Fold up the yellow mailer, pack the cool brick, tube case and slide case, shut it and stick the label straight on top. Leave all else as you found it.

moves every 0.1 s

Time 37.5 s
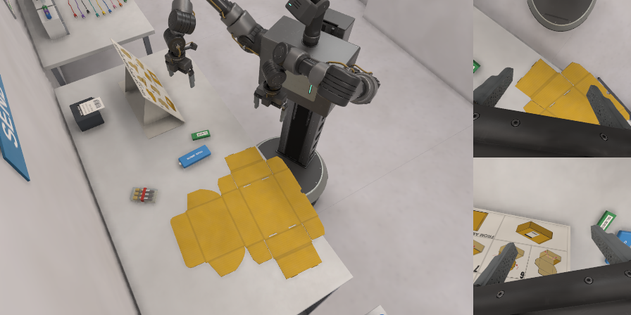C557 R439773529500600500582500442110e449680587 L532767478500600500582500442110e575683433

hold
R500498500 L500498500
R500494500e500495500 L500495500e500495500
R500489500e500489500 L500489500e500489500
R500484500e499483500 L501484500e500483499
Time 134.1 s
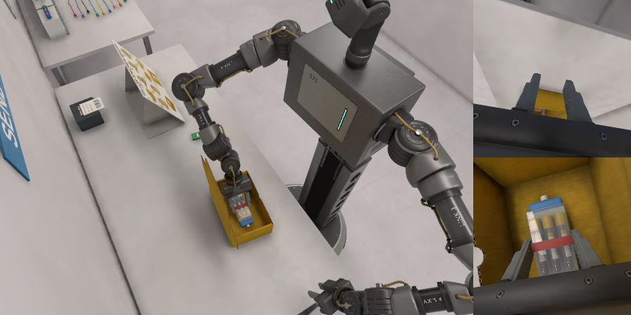C557 R505814394519587454408500462056e457725471 L563790312465587536418491443035e641697293

hold
hold
hold
hold
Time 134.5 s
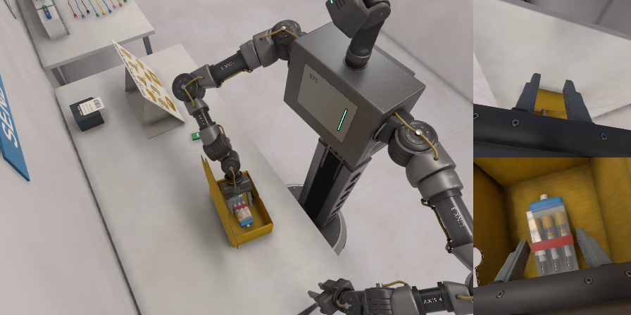C557 R504815394519587454407500462069e457726471 L563789312465587536418491443035e641697293

hold
R500482500e494484497
R500463500
R500454502
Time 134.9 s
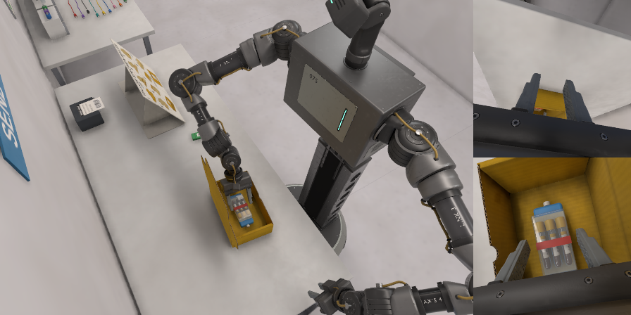C557 R504808394519587454407500462069e455720470 L563790312465587536418491443035e641697293

R501455507501500500491
R500461521502500500500
R498468537503501500500
R493476550505504498500
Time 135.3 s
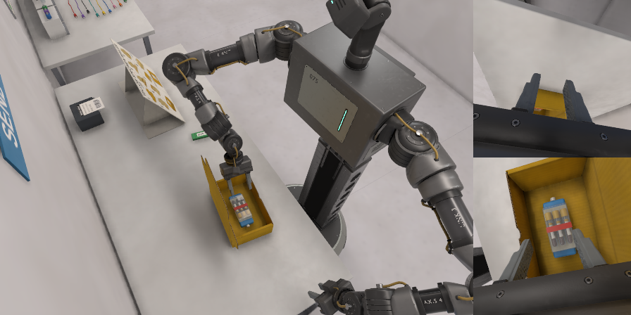C557 R504790404518588456407501463060e450708476 L563790312465587536418491443035e641697293

R486483555507509497500e491475543
R478490556509514495500
R471496553511518494500
R464503548513522493500
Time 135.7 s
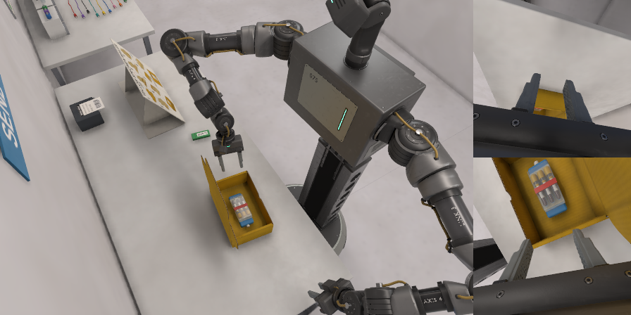C557 R494786427516592464402511485060e448699495 L563789312465587536418490443035e641697293

R458508543514526492500
R453513538514529492500e504489530
R450516534514531493500
R448516529513533497500
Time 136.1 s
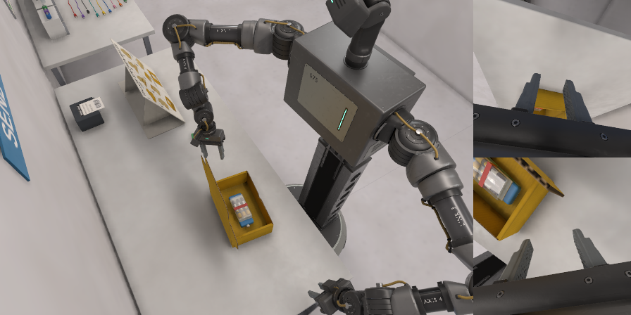C557 R474792441513596476406520529060e449695509 L563789312465587536418490443035e641697293

R446516527512536501500
R446511523508537508500
R447507520504538514500
R454500513498535519500e503501506
